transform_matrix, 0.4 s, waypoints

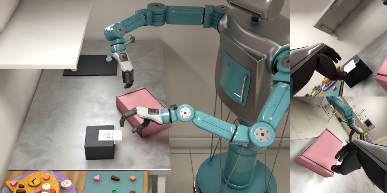R 596 -152 1018, 4 2 -100, 4 100 2, 24, tips 15 28 125, 21 66 125, 4 67 126. L 691 92 999, 63 -28 -73, -67 30 -68, 42, tips 15 -18 124, 21 -75 125, 4 -75 125. Base. Camera 1133 1158 2015, -34 -72 -60, -90 43 0
right matrix: -0.998 0.044 0.037 0.596 0.044 0.999 0.017 -0.152 -0.036 0.018 -0.999 1.018; gripper: 0.024; thumb: 0.015 0.028 0.125; index: 0.021 0.066 0.125; middle: 0.004 0.067 0.126
left matrix: -0.405 -0.667 0.625 0.691 -0.914 0.297 -0.276 0.092 -0.002 -0.684 -0.730 0.999; gripper: 0.042; thumb: 0.015 -0.018 0.124; index: 0.021 -0.075 0.125; middle: 0.004 -0.075 0.125
base: 0.000 0.000 0.000

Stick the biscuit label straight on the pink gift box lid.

right matrix: -0.998 0.044 0.036 0.596 0.045 0.999 0.017 -0.152 -0.036 0.018 -0.999 1.018; thumb: 0.015 0.027 0.125; index: 0.021 0.066 0.126
left matrix: -0.399 -0.516 0.758 0.707 -0.917 0.220 -0.333 0.083 0.005 -0.828 -0.561 0.965; gripper: 0.027; thumb: 0.015 -0.026 0.124; index: 0.021 -0.067 0.125; middle: 0.004 -0.067 0.125
